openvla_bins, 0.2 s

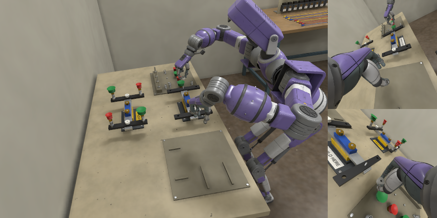R 119 -202 1444, 9 79 61, -89 34 -31, 11, tips 16 29 124, 16 64 125, 7 45 63, -10 43 56. L 157 35 974, 9 80 60, 50 48 -72, 42, tips 15 -18 124, 24 -75 126, 6 -75 125, -10 -40 66. Base. Camera 825, -9 -79 -60

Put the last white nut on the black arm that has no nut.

125 144 98 126 106 111 0 128 128 128 128 128 128 128 128 128 128 128 128 128 128 128 128 128 128 110 128 128 128 128 128 128 128 128 128 128 128 128 128 128 128
